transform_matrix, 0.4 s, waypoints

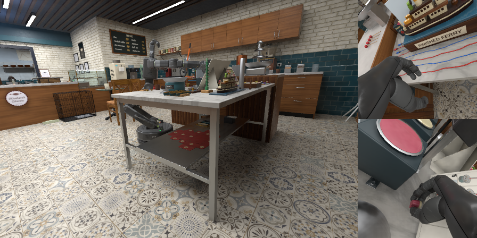R 651 -426 839, 0 0 -100, 73 68 0, 9, tips 15 35 124, 25 60 126, 6 58 125, -10 42 56, -22 42 51. L 460 230 952, 0 0 -100, -94 34 0, 48, tips 15 -15 125, 24 -78 126, 6 -78 126, -9 -40 66, -21 -39 59. Base. Camera 189 -2124 934, 7 96 -27, 100 -9 -4
right matrix: -0.680 0.734 0.002 0.651 0.734 0.680 -0.005 -0.426 -0.004 -0.002 -1.000 0.839; gripper: 0.009; thumb: 0.015 0.035 0.124; index: 0.025 0.060 0.126; middle: 0.006 0.058 0.125; ring: -0.010 0.042 0.056; little: -0.022 0.042 0.051
left matrix: -0.341 -0.940 0.003 0.460 -0.940 0.341 0.000 0.230 -0.001 -0.003 -1.000 0.952; gripper: 0.048; thumb: 0.015 -0.015 0.125; index: 0.024 -0.078 0.126; middle: 0.006 -0.078 0.126; ring: -0.009 -0.040 0.066; little: -0.021 -0.039 0.059
base: 0.000 0.000 0.000

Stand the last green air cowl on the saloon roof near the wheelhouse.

right matrix: -0.680 0.734 0.001 0.651 0.734 0.680 -0.005 -0.425 -0.004 -0.003 -1.000 0.974; gripper: 0.000; thumb: 0.017 0.046 0.121; index: 0.023 0.052 0.123; middle: 0.006 0.053 0.122; ring: -0.011 0.042 0.056; little: -0.022 0.041 0.051
